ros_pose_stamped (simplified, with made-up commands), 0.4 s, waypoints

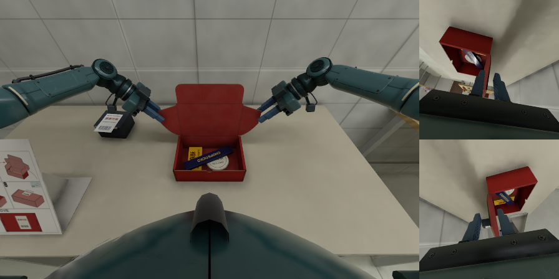R 570 -182 186, 1 65 -76, -100 1 0, 36. L 571 175 179, -1 -65 -76, 100 0 -1, 20. Base. Head 0 48. Camera 108 1 568, 67 0 -74, 0 -100 0
right_pose: {position: {x: 0.5697, y: -0.1818, z: 0.1859}, orientation: {x: -0.660, y: 0.666, z: 0.244, w: 0.247}}
right_gripper: {position: 0.0364}
left_pose: {position: {x: 0.5714, y: 0.1751, z: 0.1789}, orientation: {x: 0.662, y: 0.666, z: -0.246, w: 0.240}}
left_gripper: {position: 0.0200}
base: {forward: 0.0000, left: 0.0000, turn_left: 0.000}
head: {pan: 0.000, tilt: 0.838}

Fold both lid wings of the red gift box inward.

right_pose: {position: {x: 0.5698, y: -0.1730, z: 0.1807}, orientation: {x: -0.660, y: 0.665, z: 0.246, w: 0.248}}
right_gripper: {position: 0.0191}
left_pose: {position: {x: 0.5712, y: 0.1745, z: 0.1787}, orientation: {x: 0.662, y: 0.667, z: -0.245, w: 0.240}}
left_gripper: {position: 0.0201}
base: {forward: 0.0000, left: 0.0001, turn_left: 0.000}
